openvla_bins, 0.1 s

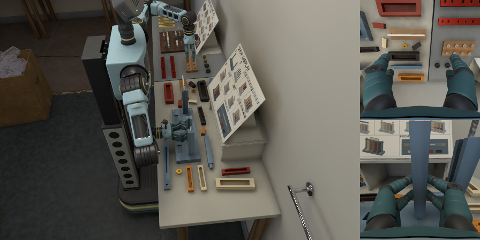R 43 53 1385, 100 -9 3, 9 73 -68, 14, tips 19 -15 130, 19 15 130, -19 15 129, -19 -15 130. L 56 -403 1655, 3 68 73, -8 -72 68, 112, tips 19 66 131, 19 -66 131, -19 -66 131, -19 66 131. Base. Camera 1180, -4 -68 -73

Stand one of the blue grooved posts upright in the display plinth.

128 128 128 128 128 128 0 128 128 128 128 128 128 128 128 128 128 128 128 128 128 128 128 128 128 255 128 128 128 128 128 128 128 128 128 128 128 128 128 128 128
